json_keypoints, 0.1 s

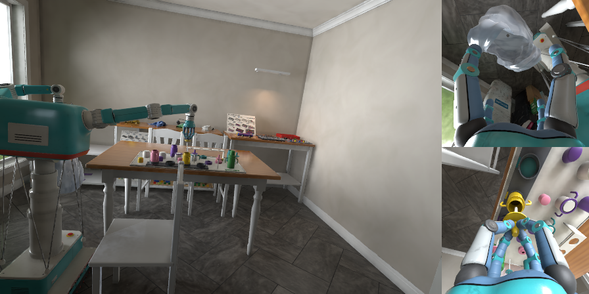R 303 -799 225, 0 1 -100, 95 -32 -1, 8, tips 0 -11 123, 11 0 122, 0 11 123, -11 0 123. L 397 135 247, 0 0 -100, 0 -100 0, 126, tips 0 73 123, 73 0 123, 0 -73 123, -73 0 123. Base. Camera -1403 -840 509, 98 -12 -19, -10 -99 12
{"right": {"points": [303.4, -800.3, 345.2, 289.4, -794.6, 225.3, 316.3, -803.8, 225.1], "thumb": [0.0, -11.2, 122.6], "index": [11.1, 0.0, 122.4], "middle": [0.0, 10.6, 122.7], "ring": [-10.7, 0.0, 122.6]}, "left": {"points": [397.7, 134.5, 367.2, 397.5, 61.5, 247.2, 397.4, 207.6, 247.2], "thumb": [0.0, 72.7, 123.1], "index": [72.8, 0.0, 123.1], "middle": [0.0, -72.8, 123.1], "ring": [-72.8, 0.0, 123.1]}, "base": [0.0, 0.0, 0.000]}

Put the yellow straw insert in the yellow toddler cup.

{"right": {"points": [303.7, -801.1, 337.9, 293.7, -796.9, 217.9, 312.6, -803.3, 217.8], "thumb": [0.0, -4.9, 118.7], "index": [1.9, 0.0, 117.0], "middle": [0.0, 1.5, 117.8], "ring": [-1.9, 0.0, 117.9]}, "left": {"points": [397.7, 134.6, 367.2, 397.6, 61.5, 247.2, 397.5, 207.6, 247.2]}}
